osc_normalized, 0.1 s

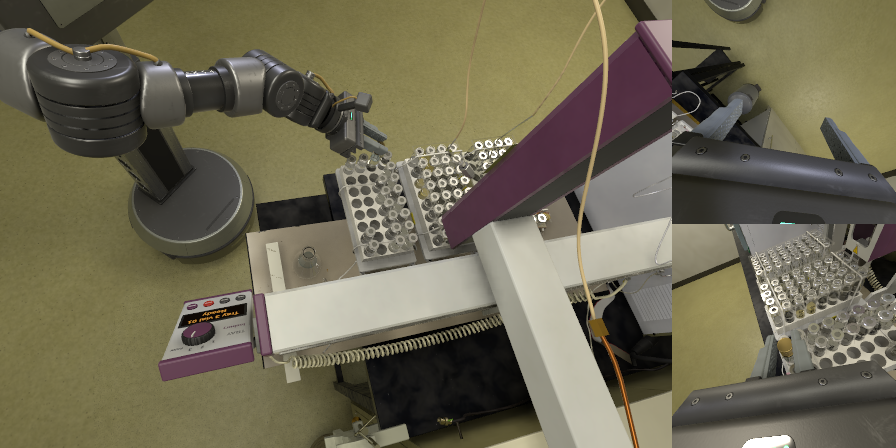R 707 109 1158, 69 45 -56, 54 -84 0, 21. L 498 537 1287, 0 0 -100, 0 100 0, 110. Camera 795 -339 1769, -10 37 -92, 83 54 12

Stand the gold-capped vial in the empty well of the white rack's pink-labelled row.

[0.001, 0.001, -0.013, 0.000, 0.000, 0.000, 1.00, 0.000, 0.000, 0.000, 0.000, 0.000, 0.000, -1.00]
